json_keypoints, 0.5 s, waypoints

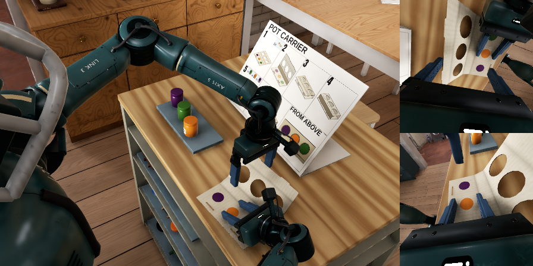R 475 153 16, -29 84 -47, 95 32 0, 46. L 532 195 101, -4 -2 -100, -95 -32 4, 105. Camera 227 -325 769, 23 70 -68, 95 -30 0
{"right": {"points": [509.6, 52.4, 72.0, 444.0, 142.0, 15.8, 506.7, 163.5, 15.9]}, "left": {"points": [536.6, 197.0, 220.9, 472.8, 174.7, 103.7, 591.4, 214.4, 98.4]}}

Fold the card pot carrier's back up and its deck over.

{"right": {"points": [516.6, 25.2, 59.3, 451.3, 112.7, -0.5, 514.0, 134.1, -1.0]}, "left": {"points": [524.1, 193.1, 229.9, 460.1, 170.7, 112.8, 578.6, 210.2, 107.2]}}
